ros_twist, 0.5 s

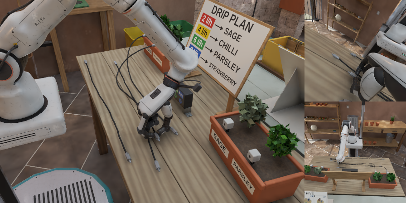R 492 -178 9, 1 -18 -98, -100 -2 -1, 0, tips 25 58 153, 25 88 156, 9 63 89, -15 61 79, -31 59 72. Base. Camera 211 -817 683, 31 75 -59, 92 -38 0

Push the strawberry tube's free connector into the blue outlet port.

twist: {linear: {x: 0.022, y: 0.054, z: 0.094}, angular: {x: 0.00, y: 0.03, z: 0.73}}
gripper: {position: 0.000}
thumb: {thumb_x: 0.000, thumb_y: 0.000, thumb_z: 0.000}
index: {index_x: 0.000, index_y: 0.000, index_z: 0.000}
middle: {middle_x: 0.000, middle_y: 0.000, middle_z: 0.000}
ring: {ring_x: 0.000, ring_y: 0.000, ring_z: 0.000}
little: {little_x: 0.000, little_y: 0.000, little_z: 0.000}
cmd_vel: {linear: {x: 0.000, y: 0.000}, angular: {z: 0.000}}
